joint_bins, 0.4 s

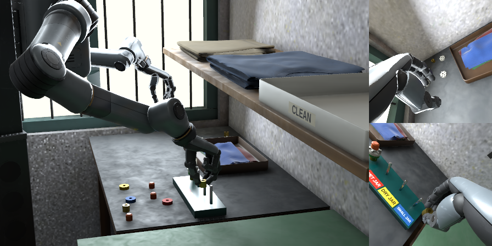R joints -55 57 2 131 18 -32 36, 313 -405 109, 1 -1 -100, 100 -2 1, 10, tips 17 34 123, 25 60 124, 6 60 124, -14 43 56. L joints 14 60 -40 123 22 -62 56, 533 211 189, 4 -1 -100, -100 8 -4, 35, tips 17 -21 124, 26 -72 125, 6 -73 124, -15 -73 121. Torso joints 722. Base. Camera -443 -1588 633, 49 83 -26, 86 -51 -1

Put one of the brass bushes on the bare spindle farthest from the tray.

143 128 120 126 126 118 131 0 128 128 128 128 128 128 128 128 128 128 128 128 128 128 128 128 128 128 128 94 128 128 128 128 128 128 128 128 128 128 128 128 128 128 128 128
